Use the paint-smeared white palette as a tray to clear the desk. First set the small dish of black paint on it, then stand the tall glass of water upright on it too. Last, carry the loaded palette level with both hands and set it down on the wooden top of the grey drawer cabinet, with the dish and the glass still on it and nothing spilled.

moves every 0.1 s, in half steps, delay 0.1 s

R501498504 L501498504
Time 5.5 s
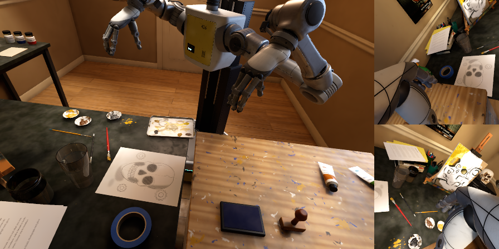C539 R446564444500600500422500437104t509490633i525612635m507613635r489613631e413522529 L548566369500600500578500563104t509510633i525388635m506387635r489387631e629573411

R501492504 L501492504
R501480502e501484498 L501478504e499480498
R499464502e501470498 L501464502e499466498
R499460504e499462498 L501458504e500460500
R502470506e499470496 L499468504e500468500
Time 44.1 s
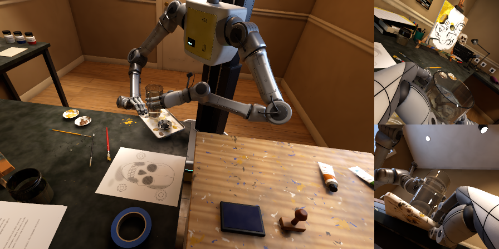C539 R457648454559524423515403481000t517542634i526557635m507557635r489565631e429623571 L472623452430542558564500577070t512492634i525406635m507406635r489410631e607612421

Rt499526488 Lt499468495
Rt499526488 Lt499468495
Rt499526488r500496498 Lt499468495
Rt499526488 Lt499468495
Rt499526488 L501496502500500500500t499468495
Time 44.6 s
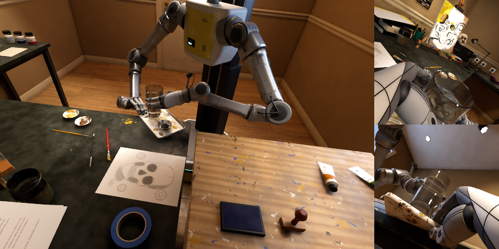C539 R457648454559524423515403481000t517542634i525557635m507558635r489564631e429623571 L472623452430542558564500577070t512492634i525406635m507407635r489410631e607612421

Rt499526488r500497499 L501498502t499468495
Rt499526488 L502500501t499468495
Rt499526489 Lt499468495
Rt499526489 Lt499468495
Rt498526489 Lt499468495
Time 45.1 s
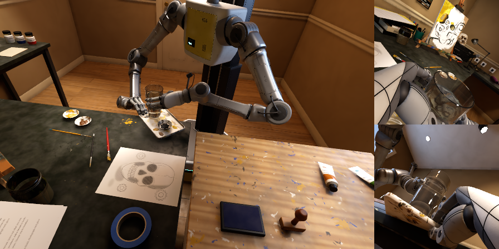C539 R457648454559524423515403481000t517542634i525557635m507558635r489565631e429623571 L472623452430542558564500577070t512492634i525405635m507406635r489410631e608612421

Rt498526488 Lt499468495
Rt498526488 L501496502t499468495
Rt498526488 Lt499468495
Rt498526488 Lt499468495
Rt498526489 L502496501t499469495
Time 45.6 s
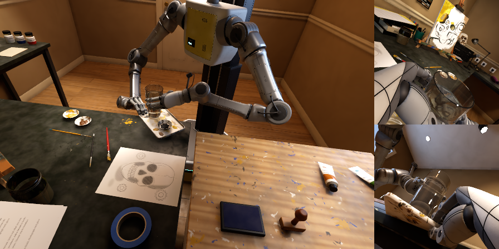C539 R457648454559524423515403481000t517542634i525557635m507558636r489565631e429623571 L472623452430542558564500577070t512492634i525405635m507406635r489410631e607612421

Rt498526489 Lt499469495
Rt498526489 Lt499468495
Rt498526488 L501496502t499468495
Rt498526488 Lt499468495
Rt498526488 Lt499468495
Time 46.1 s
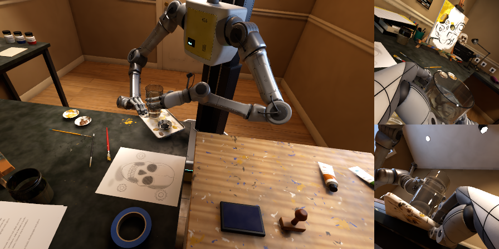C539 R457648454559524423515403481000t517542634i525557635m507558635r489565631e429623571 L472623452430542558564500577070t512492634i525406635m507406635r489410631e607612421

Rt498526489 Lt499468495
Rt498526489 Lt499468495
Rt498526489 Lt499468495
Rt498526489 Lt499468495
Rt498526489 L501498502t499482498i500509500m500505499r500502500
Rt498526488 Lt500498500i500501500m500501500r500501500
Rt498526488 Lt500501500i500499500m500499500r500499500
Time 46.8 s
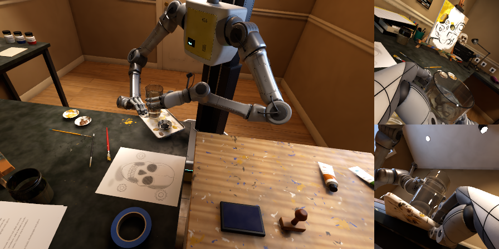C539 R457648454559524423515403481000t517542634i525557635m507558636r489565631e429623571 L472623452430542558564500577071t511493634i525405635m507406635r489410631e607612421

Rt498526489 L502498501
Rt498526489 Lt500499500i500499500m500499500r500498500
Rt498526489 Lt500501500i500499500m500499500r500498500
Rt498526489 Lt499504500i500496500m500495500r500495500
Rt498526489 Lt499508500i500492500m500491500r500490500
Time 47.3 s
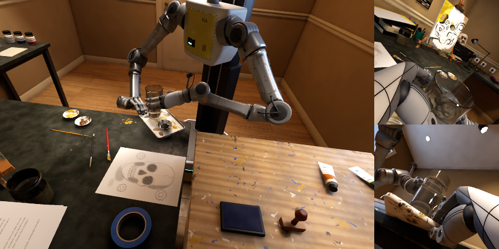C539 R457648454559524423515403481000t517542634i525557635m507558636r489565631e429623571 L472623452430542558564500577075t511495634i525403635m507404635r489408631e608612421

Rt498526489 Lt499509500i500489500m500490500r500488500
Rt498526489 Lt499509500i500493501m500490500r500488500
Rt497526488m499492496 Lt499507500i500495500m500491500r500490500
Rt497526488 Li500496500m500495500r500493500
Rt497526489 Li500498500
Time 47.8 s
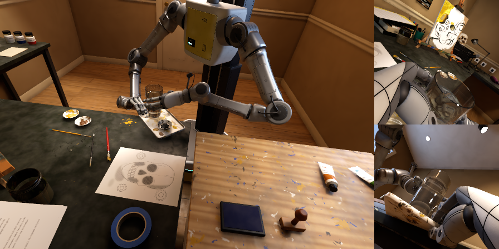C539 R457648454559524423515403481000t517542634i525557635m507558636r489565631e429623571 L472623452430542558564500577101t509508634i525391636m507389636r489391631e608612421

Rt497526489 Li500498499
Rt497526489
Rt497526489 L502500499
Rt497526489 L512500492i500497499
Rt497526489 L530496480
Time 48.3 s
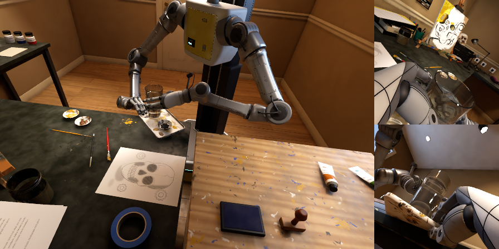C539 R457648454559524423515403481000t517542634i525557635m506558636r489565631e429623571 L473623451430542558564500577101t509508634i525394637m507389636r489389631e609612421

Rt497526489 L545490467
Rt497526489 L553486459
Rt497526489m499492497 L551488459
Rt497526489 L539490469
Rt497526488 L524494481
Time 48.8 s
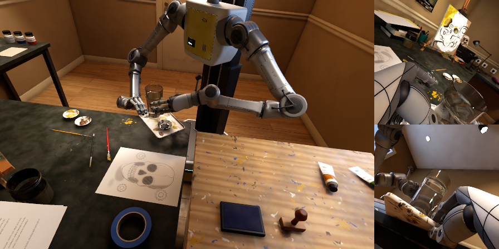C539 R457648454559524423515403481000t517542634i525557635m506558636r489565631e429623571 L484621442430542558564500577102t509508634i524393636m507389636r489389631e622600421

Rt497526488
Rt497526488
Rt497526488
Rt496526489
Rt496526489
Rt496526489
Rt496526488
Rt496526488
Rt496526488 L500500500
Rt496526489
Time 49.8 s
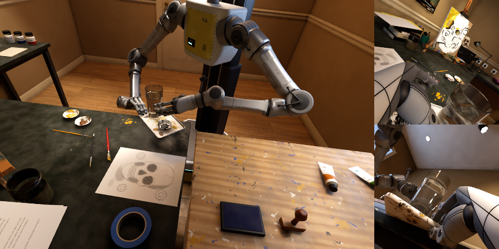C539 R457648454559524423515403481000t517542634i525557635m505558636r489565631e429623571 L486621440430542558564500577102t509508634i525393636m507389636r489389631e624599422

Rt496526489 L501498502
Rt496526489
Rt496526488 Le500510506
Rt496526488 Le502528524
Rt495526488 Le502544539
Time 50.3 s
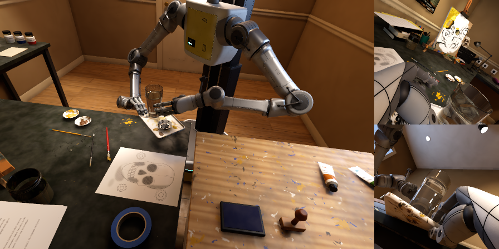C539 R457648454559524423515403481000t517542634i525557635m505558636r489565631e429623571 L486621440430542558564500577102t509508634i525393636m507389636r489389631e624602424

Rt495526489 Le502550547
Rt495526489 Le499554550
Rt495526489 Le494556555
Rt495526488 Le490560561
Rt495526488 Le483564567
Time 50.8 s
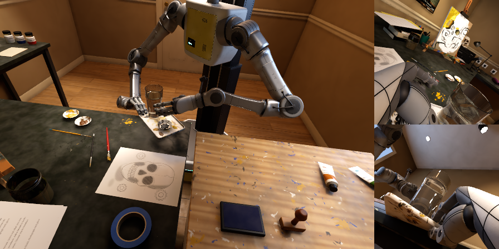C539 R457648454559524423515403481000t517542634i525557635m505558636r489565631e429623571 L486621440430542558564500577102t509508634i524393636m507389636r489389631e624615437

Rt495526488 Le476566573
Rt495525489 L501498502498500499500t500498500i500497499m500502500r500502500e475558567
Rt495525489 L501498504494504500500t501494500i500501499m500505500r500506500e485528535
Rt495525489 L503500505488508503500t501491500i500504499m500509500r500509500
Rt495525489 L506502509483514505500t502490500i500506499m500510500r500510500
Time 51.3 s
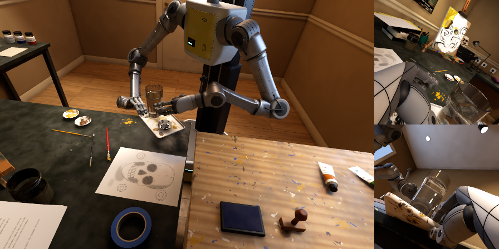C539 R457648454559524423515403481000t517542634i525557635m505558636r489565631e429623571 L486621441431544558566504575092t510503634i524395637m507394636r489394631e621625449

Rt494525489 L509504510477520506500t502490500m500511500r500511500
Rt494525489 L509502512473524509500t502490500i501505499m500511500r500511500
Rt494525489 L509502512473526514500t502489500i501507500m500511500r500511500
Rt494525488 L512504515475526515500t502489500i500510500m500511500r500511500
Rt494525488 L512504515475524515500t501491500i500511500m500506500r500505500
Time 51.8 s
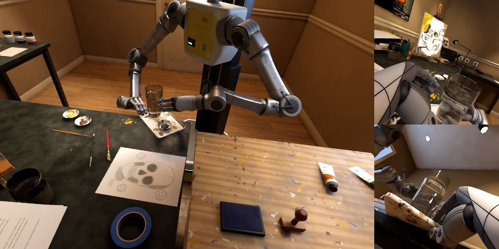C539 R457648454559524423515403481000t517542634i525557635m505558636r489565631e429623571 L489623444440552561579528555059t513485634i525408636m507412636r489413631e626611435

Rt494525489 L512504515474522517500t500497500i500511500m500505500r500505500
Rt494525489 L512504515475522521500t500498500i500504500m500504500r500503500
Rt494525489 L512506515475520523500t500499500i500504500
Rt494525489 L514506515476518525500t500496500i500503500
Rt494525489 L515506519476514527500t500501500i500501500
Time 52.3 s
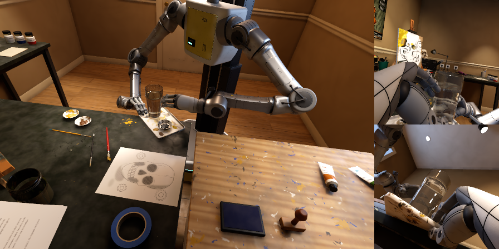C539 R457648454559524423515403481000t517542634i525557635m505558636r489565631e429623571 L492624447440554559579551534049t513482634i525416636m507417636r489416631e627596422

Rt494525489 L515506519479512530500t500500501i500501500
Rt493525489 L516508521480508532500t500501500
Rt493525489 L515508519480504532500t500499500
Rt493525489 L516510521482500532500
Rt493525489 L518510522484496533500
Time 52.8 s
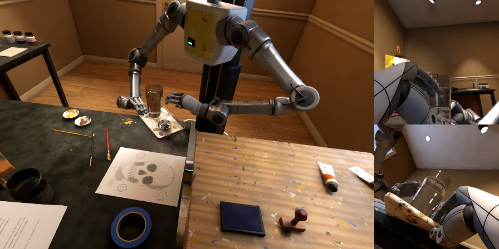C539 R457648454559524423515403481000t517542634i525557635m505558636r489565631e429623571 L496626452427545552560578517048t513481634i525417636m507417636r489417631e627595422

Rt493525489 L518510522486490533500
Rt493525489 L516510521486486533500
Rt493525489 L516510521488482532500
Rt493525489 L516510522489478530500
Rt493525489 L516510522491474527500
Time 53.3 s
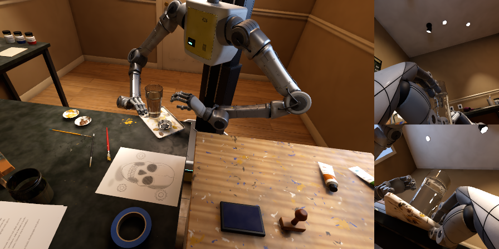C539 R457648454559524423515403481000t517542634i525557635m505558636r489565631e429623571 L499628455412529537536592514048t513481634i525417636m507417636r489417631e632607437

Rt493525489 L515510523492470523500
Rt492525489 L514510521495468520500
Rt492525489 L514508521496466518500
Rt492525489 L512508522498464515500
Rt492525489 L510508522497464513500
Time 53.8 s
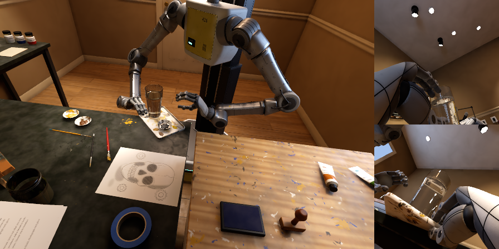C539 R457648454559524423515403481000t517542634i525557635m505558636r489565631e429623571 L503630460401512504513598517048t513481634i525417636m507417636r489417631e636619463

Rt492525489 L509512518498462509500
Rt492525489 L506518515497462505500
Rt492525489 L500528508494462500500
Rt492525489m501492496 L497536503491462496500
Rt492525489 L493544498490464494500
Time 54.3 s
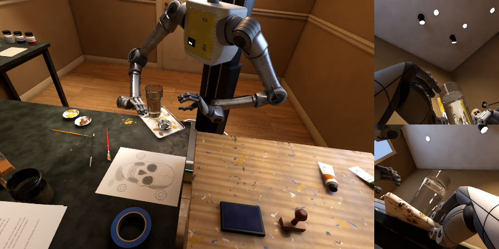C539 R457648454559524423515403481000t517542634i525557635m506557636r489565631e429623571 L503637460405510470506599514048t513481634i525417636m507417636r489417631e632626491

Rt492525489 L491546496490464492500
Rt492525489 L488544495489466489500
Rt492525489 L491540496491470488500
Rt492525489 L495528497494478491500
Rt492525489 L498516499497486495500
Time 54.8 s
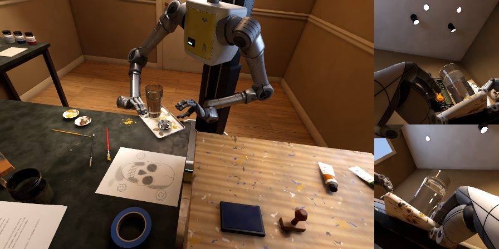C539 R457648454559524423515403481000t517542634i525557635m507557636r489565631e429623571 L502647458416513448510599508048t513481634i525417636m507417636r489417631e622630508

Rt492525489 L500508500
Rt492525489m499491496 L500502500499498498500
Rt492525489
Rt492525489
Rt492525489
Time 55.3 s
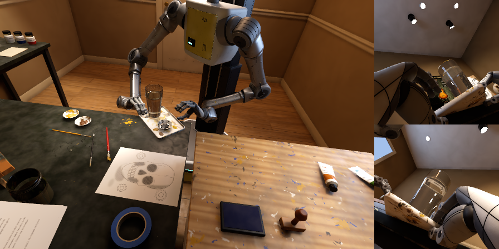C539 R457648454559524423515403481000t517542634i525557635m507557636r489564630e429623571 L501648458417514445511599508048t513481634i525417636m507417636r489417631e621631510

Rt492525489
Rt492525489
Rt492525489
Rt492525489r500496498
Rt492525490
Rt492525490
Rt492525489r499497499 Lt500499500i500502500m500501500r500501500
Rt492525489 L497498497t501496500i500505500m500505500r500504500
Rt492525489 L490498492t501492500i500506500m500508500r500508500
Rt492525489r500497499 L480498487t502490500i500506500m500505500r500505500
Rt492525489 L472500483t501496500i500506500m500506500r500505500
